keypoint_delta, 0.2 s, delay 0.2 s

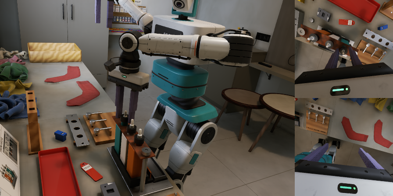R -201 168 1260, 0 100 0, -54 0 84, 128. L -35 404 752, -1 100 0, -85 -1 52, 41. Base. Camera 1362, 4 40 92, 99 -10 0

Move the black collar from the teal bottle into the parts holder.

R500500500 L500501500535500479467499521 B500500500
